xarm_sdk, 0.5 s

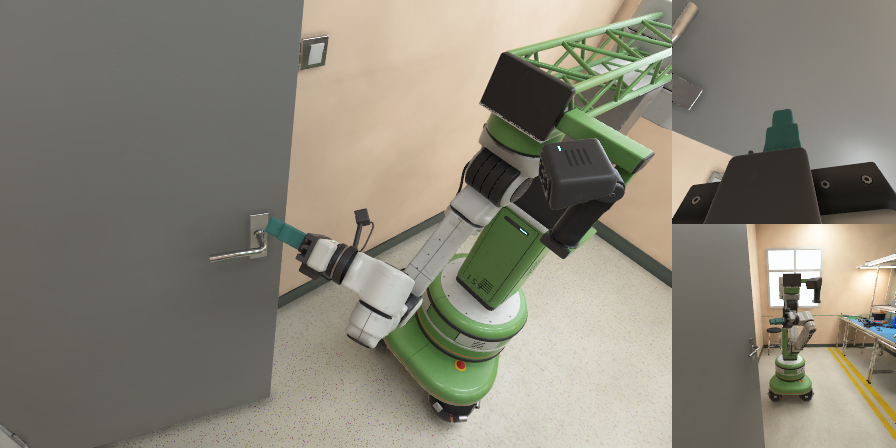R 807 -132 1192, 40 -92 1, 65 29 70, 0. Camera 1098 294 1743, -51 -49 -71, -78 60 15
arm.set_servo_cartesian([807.2, -131.5, 1192.3, 89.0, 45.7, 22.8])
arm.set_gripper_position(0)

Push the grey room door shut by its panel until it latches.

arm.set_servo_cartesian([803.4, -133.4, 1182.5, 94.1, 44.2, 23.5])
arm.set_gripper_position(4)
